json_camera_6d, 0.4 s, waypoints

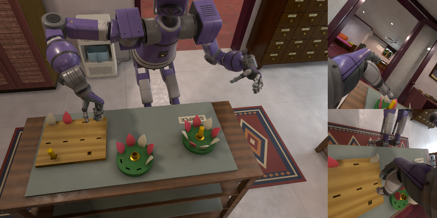R -319 43 996, -14 95 27, 56 -15 81, 31, tips 15 24 124, 24 70 125, 7 70 125, -10 41 66. L 361 -115 1022, -75 55 -37, -59 -29 75, 96, tips 15 12 123, 21 -106 124, 4 -106 125, -13 -107 122. Base. Camera 1612, 3 -67 -74
{"right": {"position": [-0.319, 0.043, 0.996], "rotation": [-0.815, -0.262, 0.517, 0.563, -0.150, 0.813], "gripper": 0.031, "thumb": [0.015, 0.024, 0.124], "index": [0.024, 0.070, 0.125], "middle": [0.007, 0.070, 0.125], "ring": [-0.010, 0.041, 0.066]}, "left": {"position": [0.361, -0.115, 1.022], "rotation": [-0.304, -0.782, -0.544, -0.591, -0.292, 0.752], "gripper": 0.096, "thumb": [0.015, 0.012, 0.123], "index": [0.021, -0.106, 0.124], "middle": [0.004, -0.106, 0.125], "ring": [-0.013, -0.107, 0.122]}, "base": [0.000, 0.000, 0.000]}

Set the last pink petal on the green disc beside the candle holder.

{"right": {"position": [-0.440, -0.006, 1.042], "rotation": [-0.976, 0.049, 0.213, 0.193, -0.265, 0.945], "gripper": 0.031, "thumb": [0.015, 0.023, 0.124], "index": [0.024, 0.070, 0.125], "middle": [0.007, 0.071, 0.125], "ring": [-0.010, 0.041, 0.066]}, "left": {"position": [0.361, -0.114, 1.022], "rotation": [-0.305, -0.782, -0.544, -0.592, -0.292, 0.751], "gripper": 0.096, "thumb": [0.015, 0.012, 0.123], "index": [0.021, -0.106, 0.124], "middle": [0.004, -0.106, 0.125], "ring": [-0.013, -0.107, 0.122]}, "base": [0.000, 0.000, 0.000]}
